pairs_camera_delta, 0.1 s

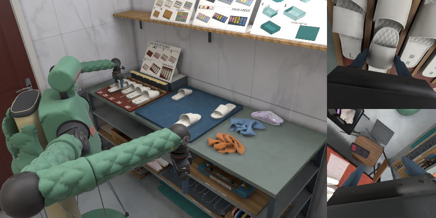R 67 276 1069, 7 87 49, -23 -46 86, 110. L -397 -215 2468, 8 87 49, 67 31 -67, 72. Base. Camera 1043, -8 -87 -49

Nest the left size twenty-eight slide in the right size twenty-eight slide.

R: position x=+1 y=+0 z=+1 | L: position x=+15 y=-3 z=+14 rotation rx=+0.1 ry=-0.1 rz=+0.1 grip=-6 | base forward=+0 left=+0 turn_left=+0.0
